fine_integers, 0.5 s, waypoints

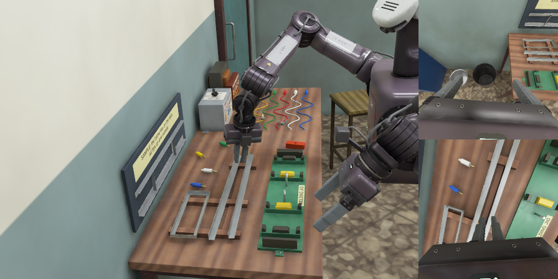R 518 -67 135, 17 -11 -98, -91 -40 -11, 13. L 267 438 302, 68 5 -73, -1 -100 -8, 110. Base. Camera 274 1242 854, 23 -87 -44, -97 -21 -9
51810,-6699,13466,-26026,17259,-3142,1259,26664,43784,30188,-28596,526,-11171,11000,0,0,0

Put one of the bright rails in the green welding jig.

52290,-6110,7579,-22448,21950,-87,1259,26645,43821,30189,-28589,529,-11172,11000,-2,-4,1
